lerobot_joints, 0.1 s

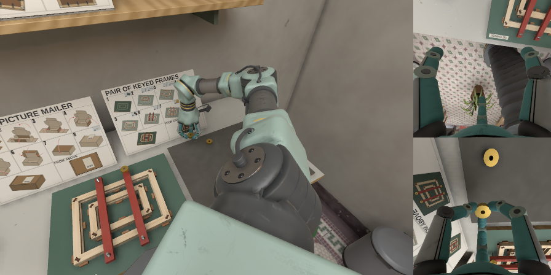R joints 49 79 -66 76 -118 85 42, 387 -620 87, 0 0 -100, -35 94 0, 22, tips 0 -18 146, 17 10 146, -16 9 146. L joints 108 27 -94 108 -108 109 -45, 444 85 346, 0 0 -100, 0 -100 0, 142, tips 0 82 147, 71 -41 147, -71 -41 147. Torso joints 506. Base. Head -65 44. Camera 60 -78 685, 30 -65 -70, -91 -42 0
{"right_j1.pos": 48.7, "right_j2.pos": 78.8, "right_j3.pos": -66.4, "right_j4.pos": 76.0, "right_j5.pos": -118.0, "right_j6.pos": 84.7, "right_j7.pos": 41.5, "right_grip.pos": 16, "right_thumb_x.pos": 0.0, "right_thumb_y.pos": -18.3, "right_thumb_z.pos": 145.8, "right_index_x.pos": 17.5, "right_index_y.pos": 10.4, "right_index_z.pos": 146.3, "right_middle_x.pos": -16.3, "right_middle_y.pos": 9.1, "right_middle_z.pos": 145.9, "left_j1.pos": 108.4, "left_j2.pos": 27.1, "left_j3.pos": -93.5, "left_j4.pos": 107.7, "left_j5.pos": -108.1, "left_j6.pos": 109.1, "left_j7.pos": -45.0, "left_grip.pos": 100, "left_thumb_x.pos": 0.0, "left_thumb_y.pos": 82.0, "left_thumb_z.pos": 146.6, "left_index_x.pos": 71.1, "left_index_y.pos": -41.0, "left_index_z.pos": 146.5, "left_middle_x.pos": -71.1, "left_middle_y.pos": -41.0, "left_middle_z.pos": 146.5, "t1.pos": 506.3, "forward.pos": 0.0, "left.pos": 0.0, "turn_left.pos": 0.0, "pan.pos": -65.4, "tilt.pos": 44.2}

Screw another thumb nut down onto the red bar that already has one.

{"right_j1.pos": 51.0, "right_j2.pos": 82.2, "right_j3.pos": -66.7, "right_j4.pos": 89.0, "right_j5.pos": -120.9, "right_j6.pos": 88.5, "right_j7.pos": 35.8, "right_grip.pos": 5, "right_thumb_x.pos": 0.0, "right_thumb_y.pos": -3.1, "right_thumb_z.pos": 138.1, "right_index_x.pos": -3.4, "right_index_y.pos": -1.4, "right_index_z.pos": 134.2, "right_middle_x.pos": 3.6, "right_middle_y.pos": -1.6, "right_middle_z.pos": 134.3, "left_j1.pos": 108.4, "left_j2.pos": 27.1, "left_j3.pos": -93.6, "left_j4.pos": 107.6, "left_j5.pos": -108.1, "left_j6.pos": 109.0, "left_j7.pos": -45.1, "left_grip.pos": 100, "left_thumb_x.pos": 0.0, "left_thumb_y.pos": 82.0, "left_thumb_z.pos": 146.6, "left_index_x.pos": 71.1, "left_index_y.pos": -41.0, "left_index_z.pos": 146.5, "left_middle_x.pos": -71.1, "left_middle_y.pos": -41.0, "left_middle_z.pos": 146.5, "t1.pos": 506.2, "forward.pos": 0.1, "left.pos": -0.1, "turn_left.pos": 0.0, "pan.pos": -65.4, "tilt.pos": 44.2}
